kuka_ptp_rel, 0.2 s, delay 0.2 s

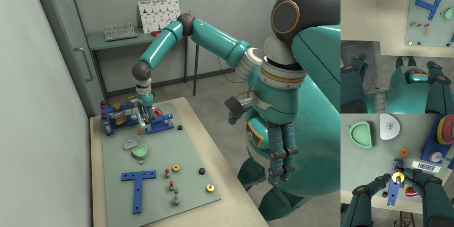R joints 119 83 -109 104 106 -70 114, 481 -325 108, 0 0 -100, 27 -96 0, 27, tips 0 -22 146, 12 22 146, -12 22 147. L joints 129 66 -56 106 -51 115 -7, 342 146 406, 0 0 -100, 0 -100 0, 126, tips 0 75 145, 12 -74 147, -12 -74 147. Torso joints 443. Base. Camera 565 336 707, -21 -72 -66, -95 30 -2

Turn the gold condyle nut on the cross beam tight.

R: PTP_REL {A1 -0.95, A2 0.72, A3 2.18, A4 0.41, A5 -0.57, A6 -1.26, A7 -24.31}
R: GRIP(28.8)
R: SET_thumb({thumb_x 0.0, thumb_y -1.2, thumb_z 0.0})
L: PTP_REL {A1 0.07, A2 -0.35, A3 0.98, A4 -0.31, A5 0.01, A6 0.76, A7 0.54}
SET_torso({t1 -2.1})
